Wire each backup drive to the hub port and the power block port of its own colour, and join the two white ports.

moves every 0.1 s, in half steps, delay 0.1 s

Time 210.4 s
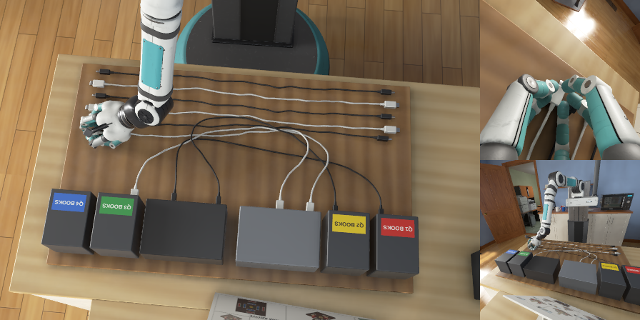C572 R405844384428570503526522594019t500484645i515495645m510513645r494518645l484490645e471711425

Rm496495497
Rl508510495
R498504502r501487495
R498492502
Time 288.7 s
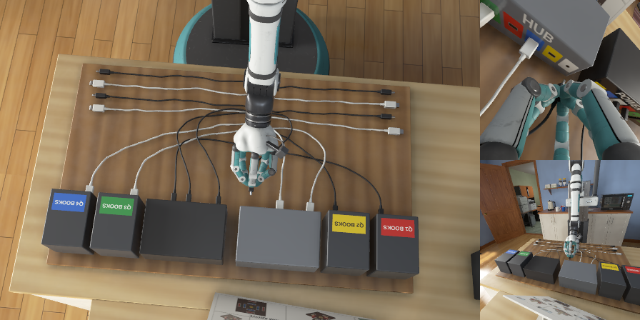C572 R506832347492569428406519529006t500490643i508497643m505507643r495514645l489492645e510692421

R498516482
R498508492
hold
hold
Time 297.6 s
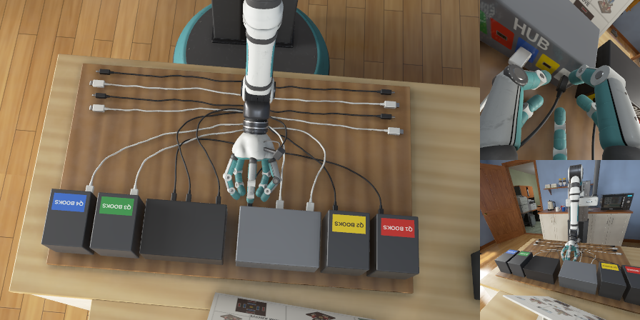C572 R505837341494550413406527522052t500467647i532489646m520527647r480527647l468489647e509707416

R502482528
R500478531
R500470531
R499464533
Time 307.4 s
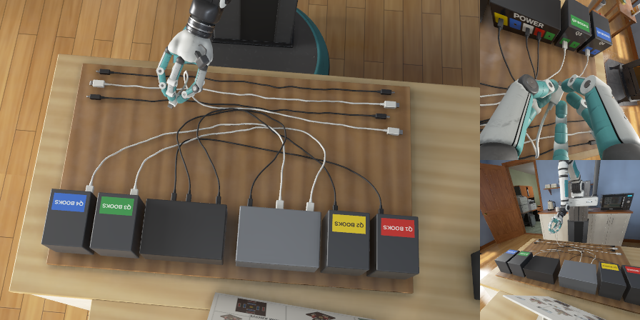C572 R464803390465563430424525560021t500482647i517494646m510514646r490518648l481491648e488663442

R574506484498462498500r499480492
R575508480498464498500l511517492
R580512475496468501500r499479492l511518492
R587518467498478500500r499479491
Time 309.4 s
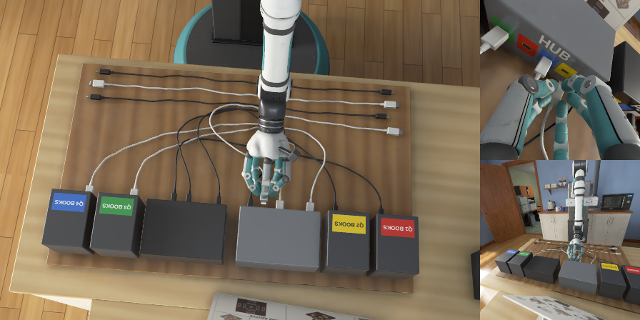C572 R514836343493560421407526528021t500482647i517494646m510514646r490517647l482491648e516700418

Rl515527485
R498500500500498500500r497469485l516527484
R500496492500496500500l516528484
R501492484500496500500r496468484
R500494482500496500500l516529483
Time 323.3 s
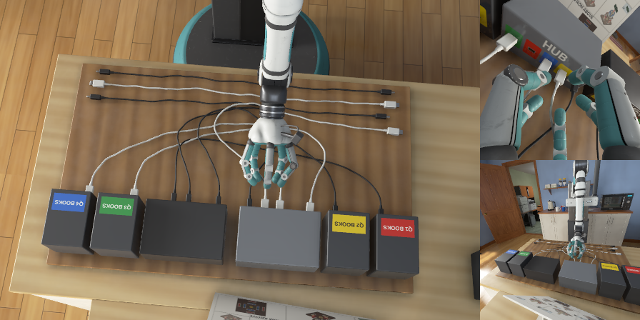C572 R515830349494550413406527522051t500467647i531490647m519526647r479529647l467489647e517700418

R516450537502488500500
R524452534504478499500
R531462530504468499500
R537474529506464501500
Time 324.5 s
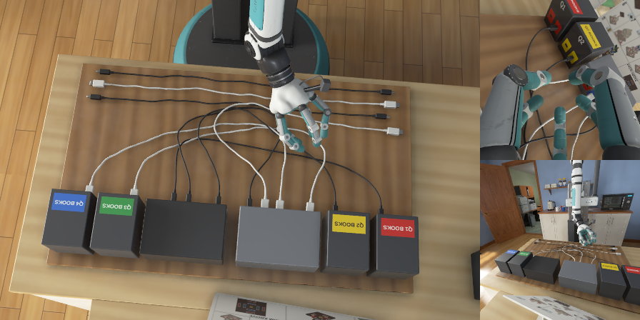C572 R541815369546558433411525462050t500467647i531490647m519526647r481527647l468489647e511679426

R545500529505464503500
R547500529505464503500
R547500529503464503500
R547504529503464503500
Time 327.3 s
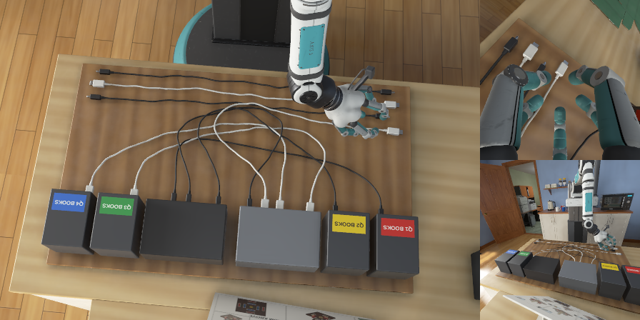C572 R580832387572569495472523407050t500467647i531490647m519526647r481527647l468489647e527692422

R549514498498506500500
R557516498498508500500
R557520498
R549524498500504500500
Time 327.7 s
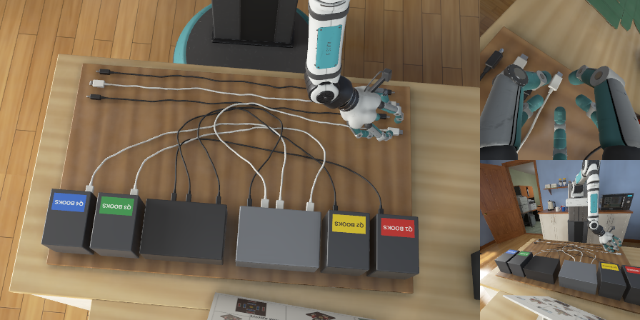C572 R591834386571569492468522408050t500467647i531490647m519526647r481527647l468489647e534695423

R534530497
R520534500
R508530500
R505524503
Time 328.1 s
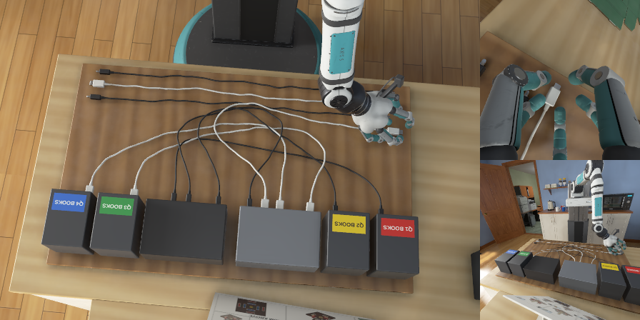C572 R597840385571570491466522409050t500467647i531490647m519526647r481527647l474490645e540701423

R503516503498500498500l495500502
hold
Rr496502501
Rr495503502l494501502
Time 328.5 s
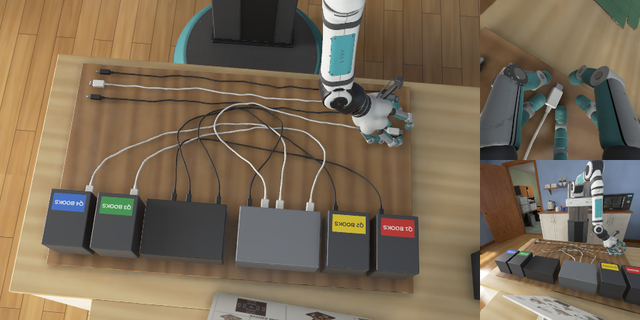C572 R598842385571570491467522408047t500467647i531490647m519526647r484525646l472489645e540703423

Rr494503502
Rt500502500i498501500m498498500r497500502l497501502
R500510502t500506500i495502500m496495500r500496501l502502502
R500514502t500509500i492503500m495492500r502494501l505503501
R500514502t500511500i490503500m494491500r503492501l507504501
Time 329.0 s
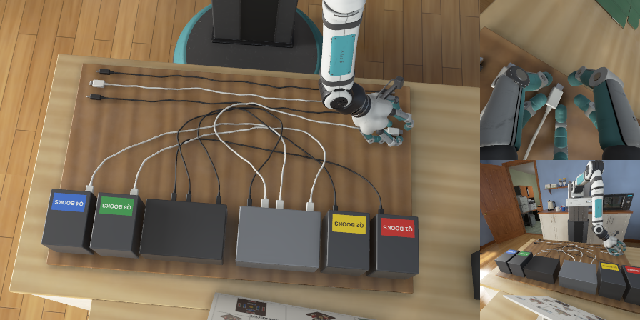C572 R598843385571570491467522408040t500471647i528491647m517524647r486522646l476490646e540704423

R500514502i490503500m497495499r501495501l501503501
R500512502t500506500i495501500m496495499r495502501l495502501
R500510502t500501499i498500499m498498499r497498500l498504500
Rt500503498i496501497m496495497r499494498l502506499
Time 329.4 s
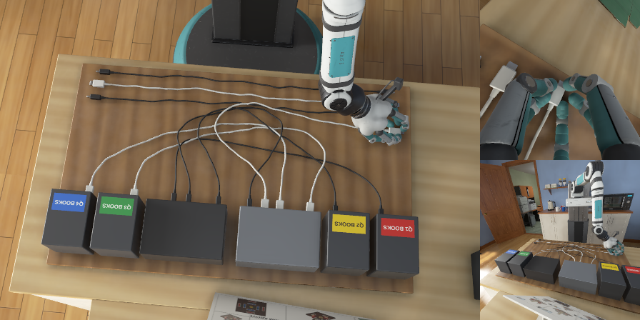C572 R598844385571570491467522408024t500481647i519494647m512516646r491518645l482489645e541705423

Rt500506496i491503495m494492495r502490496l507507497
Rt500508496i489504494m493490494r504488495l509508495
Rl508509495
hold
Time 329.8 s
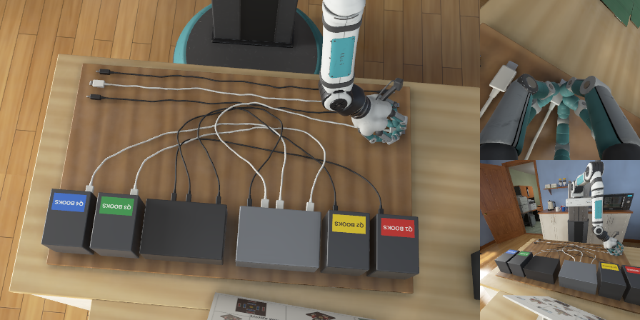C572 R598844385571570491466522408013t500486643i512496643m507509642r495517644l486489644e541705423

Rt500499500i502500500m500501500r497493498l501507498
Rt500495502i506498503m503505503r494497500l496506501
hold
Rt500498502i503499502m502503502r496496500l498506501
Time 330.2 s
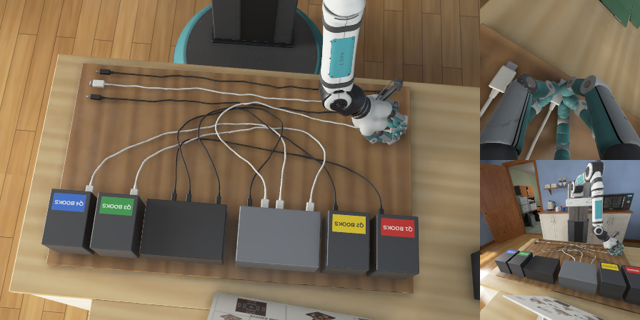C572 R598844385571570491467522408015t500484644i514495643m508511643r495517644l486489644e541705423

Rt500503499i496502498m497496498r499491497l504508498
R498502502t500506497i492503495m495493495r501489495l507509495
R498490502r501489495
R498472502500502498500
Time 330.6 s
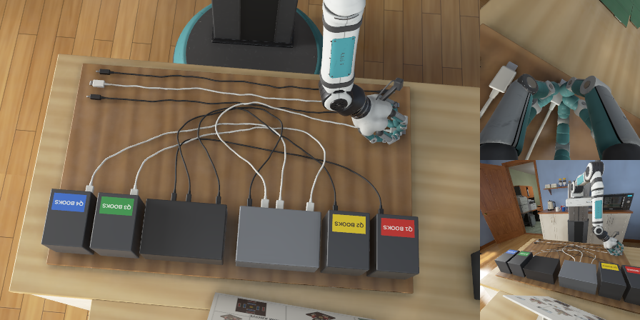C572 R598844385571570491467522408012t500486643i511496642m506509642r495517644l486489644e541705423

R496450501500508498500t500498501i503500502m502502502r497493499l500506499
R494440501500516498500t500496502i506499503m504505503r495496500l497505501
R495438503500526498500t500496502i506499503m504505503
R493444506499534496500t500499500i501500500m501501500r498493498l502506498
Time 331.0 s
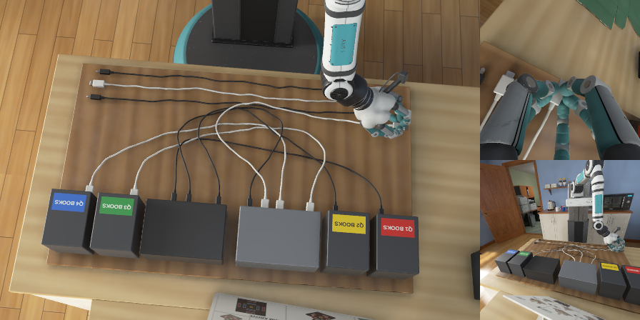C572 R597834385571569484459522412016t500484644i514495643m508511643r493518645l483489645e540696425

R493446506499538496500t500505498i494502497m496495497r503489495l508508495
R493446504500538498500t500506497i492503496m495493496r504488494l510508494
R493446504498538498500i494502497m496495497
R493448504497538497500
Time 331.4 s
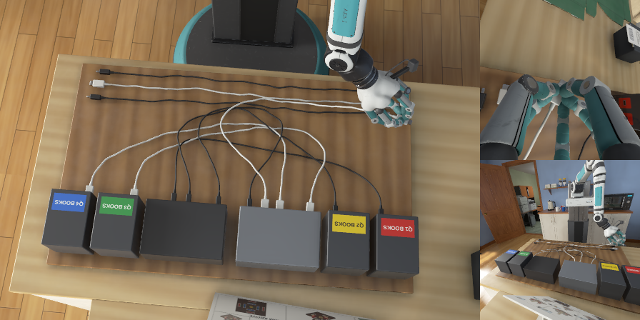C572 R596821385565567465437523426011t500487643i510496642m505508642r495517645l486489644e542684432

R491448504497538497500t500497501i503500501m502502501r498493498l501507498
R490448502498538498500t500495502i506498503m504505503r495497500l497505500
R488448503498540498500t500495502
R484448503498540498500t500499501i501500501m501501501r498493498l502506499
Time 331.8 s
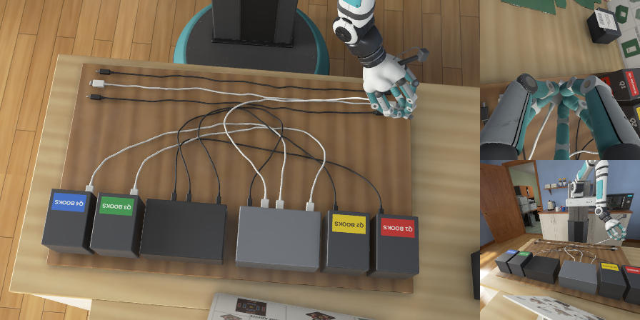C572 R594810385554566447419523446016t500484644i514495643m507511643r493518645l483490645e546673440

R480450502498538498500t500505498i494502497m497495497r503489495l509508495
R474456502498538498500t500506497i492503496m496493496r504488494l510508494
R464466502496538499500
R455478501496540499500i497502498m498497498l507508496
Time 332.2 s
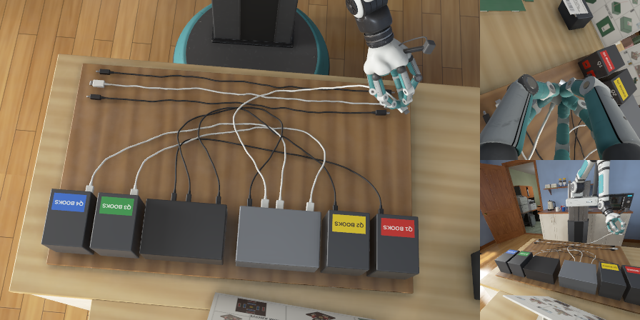C572 R589800385538564433407524471011t500487643i511496642m506508642r495517644l485490644e547664450

R452492496496540499500t500497501i503500501m501502501r498494498l501506499
R453508490498538498500t500495503i506498503m504505503r495497501l498505501
R459522478498538498500i505499502m503504502r496496500
R467530470496540499500t500501500i498501499m499498499r500491497l504507497
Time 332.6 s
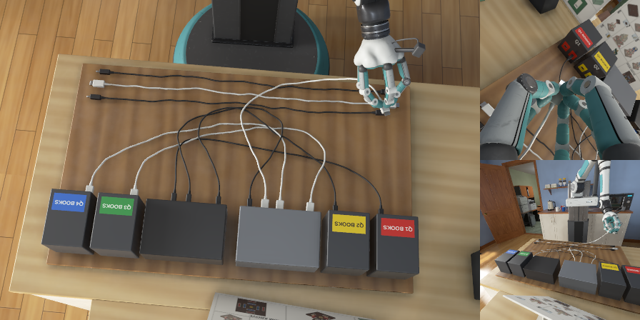C572 R579799383518562424403524497017t500484644i514495644m508511643r493518645l483490645e549662453

R476532464496540501500t500506497i493503496m496494496r504488494l510508494
R479536459496536501500
R481542449498528500500t500503498l508508495
R481552439498518500500t500500499i498501499m499498499r500490496l506508496
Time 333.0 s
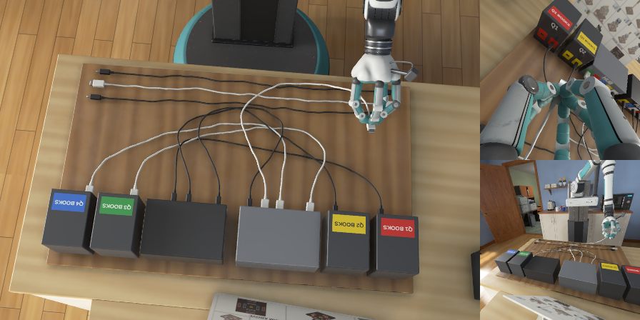C572 R574805376499561420405525520011t500487643i511496642m506509642r495517644l486489644e555670449

R483560428t500494503i506498503m504504503r495497500l498505501
R483566422500502500500t500495503
R484566417m503504502r496496500l499506500
R487566421t500503498i497501498m498497498r501491496l506507496
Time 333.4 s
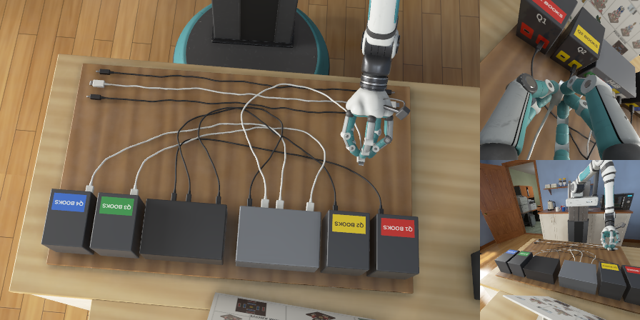C572 R570819359491560421407524528018t500483645i515495644m509512644r492518645l483490646e555684439

R489558431t500506497i492503496m495493496r504487494l510508494
R491550440i492503496
R491542451
R494534462t500501500i498501499m499499499r500490496l506508496
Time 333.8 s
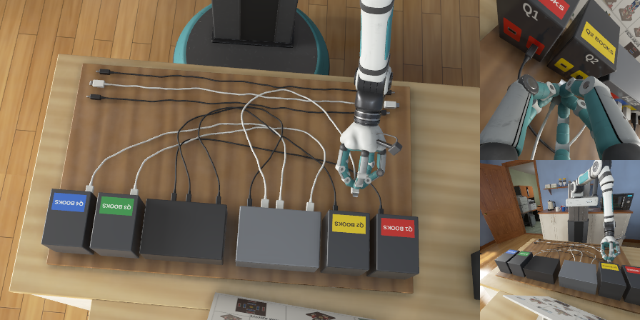C572 R568831344491560421407524528011t500487643i510496642m505508642r495517644l486489644e552699430

R497524474t500495502i506499503m504505503r495497500l498505500
R499516484t500495502
Rr496496500
Rt500502499i497501498m498498498r501491496l505507496
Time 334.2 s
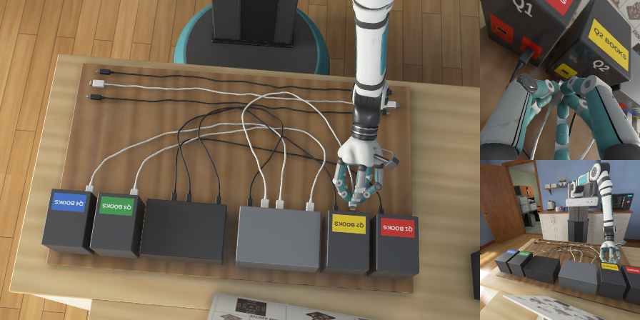C572 R567836338492560421407524528018t500483645i515495644m508511644r492518645l483490645e551707427

Rt500506497i492503495m495493495r504488494l510508494
hold
Rm497496497
Rt500501500i499501500m500499500r500490497l505508497
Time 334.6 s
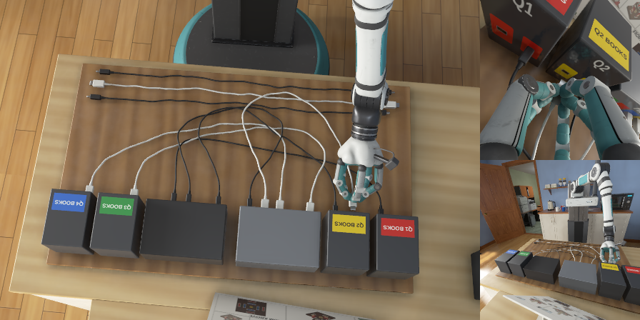C572 R567836338492560421407524528011t500487643i510496641m505508641r495517644l486490644e551707427

Rt500495503i506498504m504505504r495496501l497505501
hold
Ri504499502r496496499l499505500
Rt500502498i497501497m498497498r501491495l506507496
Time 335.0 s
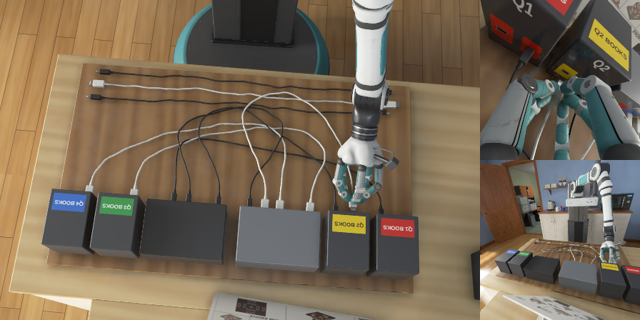C572 R567836338492560421407524528018t500483645i515495645m508512644r492518646l482490646e551707427

Rt500506496i492503495m495493495r504488493l511508494
hold
Rt500503499i496502498
Rt500501500i498501499m499498499r500490496l506508496
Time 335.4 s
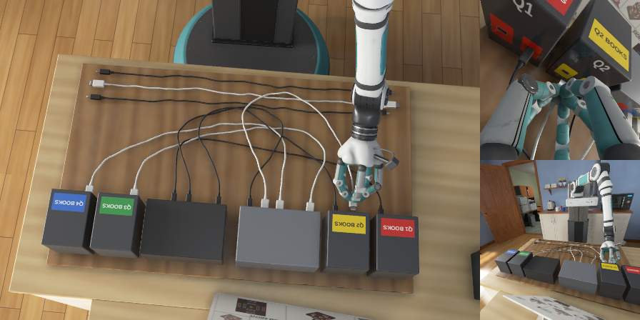C572 R567836338492560421407524528011t500487642i510496641m506509642r495517644l485489644e551707427

Rt500495503i506498503m504505503r495497501l498506500
hold
R499502494500500498500
R499504484t500502499i498501499m499497499r501491497l505507497
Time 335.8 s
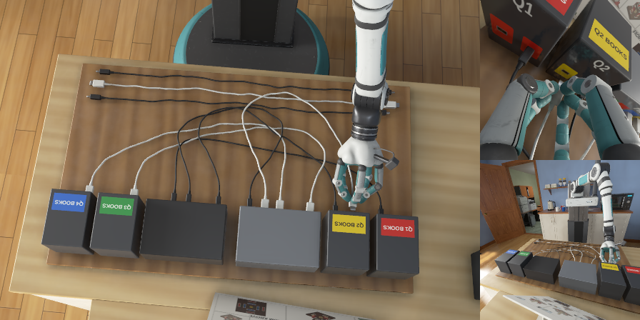C572 R567836338492560421407524528019t500483645i515495644m508512644r492519646l482490645e551707427

R498504480500498498500t500506497i492503496m495493495r504487493l510508494
R499502486
R498502490t500503498i495502497m497496497
R498502492r501489495
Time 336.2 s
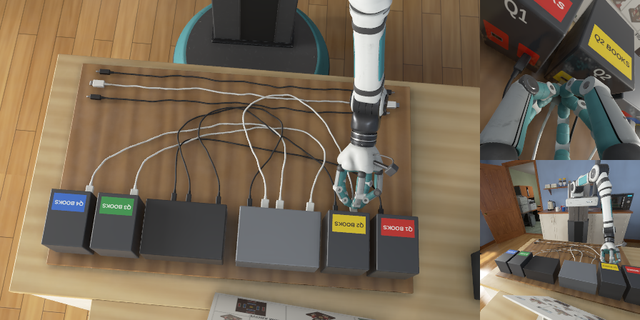C572 R567836335493560420407525527011t500487643i511496642m506508641r495517644l485489644e550709426

R497500495498500498500t500494503i506498503m504505504r495497501l498505501
R497498497496500499500
R497496497494500501500
R500496498492500502500t500502498i498501498m499498498r501491496l506507496
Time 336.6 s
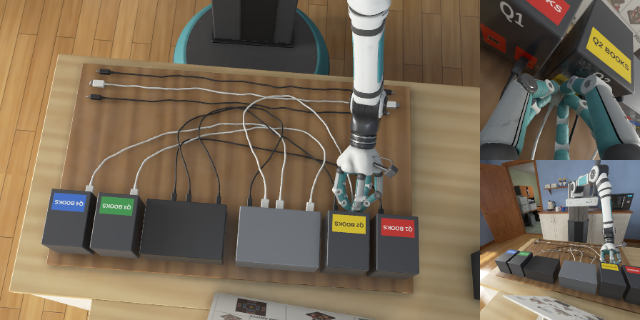C572 R567836333493559419407526527019t500483645i515495644m508512644r492518646l482490646e549710426

R500496498492500500500t500507496i492503495m495493494r504487493l511508493
R500496498492500500500t500506497i492503496m495493495
Ri495502498l509508495
Rm499498499r501489496
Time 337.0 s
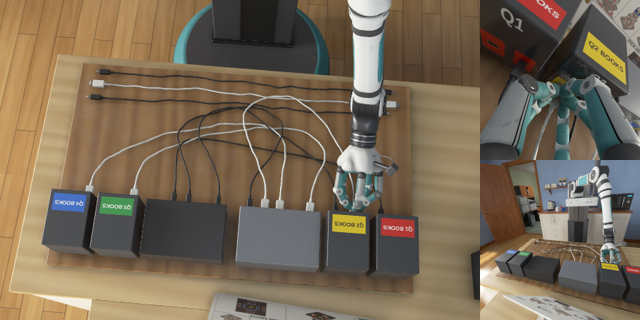C572 R567835333493554416407527525011t500488642i510496641m505508641r495517644l485489644e550711426

Rt500495503i506498504m505505504r496497501l498505501
Ri506498503
Rt500496502i505499502m504504503r496496500
Rt500502498i497501498m498497498r501491496l506507496
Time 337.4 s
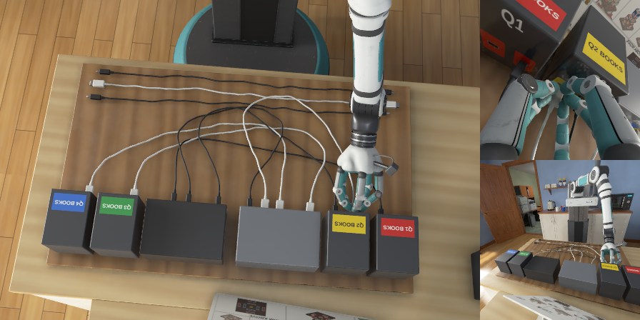C572 R567835333493554416407527525018t500483645i515495644m509512644r492518646l482490646e550711426

Rt500506497i492503496m495493496r504487494l510508494
Rt500507496i490504494m493491494r505485492l513509492
R498500498t500510495i486505491m491488491r508480488l518511488
R497498497t500506497i491504494m495492494r505483491l514511491
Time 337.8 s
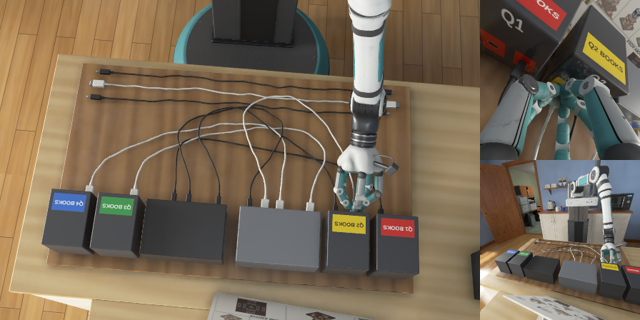C572 R567835333493554416407527525010t500488643i510496642m505508642r495517644l485490644e550711426

R497496495t500499501i500501500m501500500r499490497l504508497
R498496492t500492504i508498504m508509507r494497501l495505502
R497498488t500493503m508509507
R497502488
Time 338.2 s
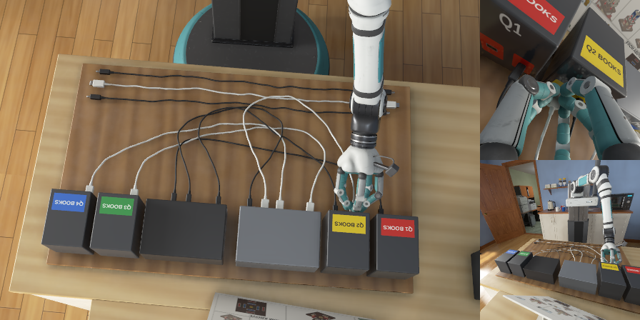C572 R567834332493554416407527525013t500485644i514496644m505508642r494518645l484490645e550710426

R497502495t500505497i493502496m498496496r502488494l509507494
Rt500512493i485505490m491487489r508481488l519510488
Rt500513492i482505488m490485488r510478486l521511486
Ri487504491m493489492r507480488
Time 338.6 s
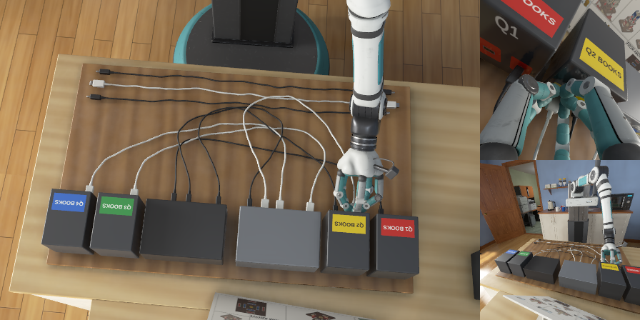C572 R567835330493554416407527525008t500489642i509497640m503507639r496517643l487490643e549711426

Rt500501500i497502498m500498500r501486494l508509495
Rt500495503i504499503m508507508r495493500l500507500
Rt500493504i507498504m510510509r493496501l496505502
R498500500496500501500
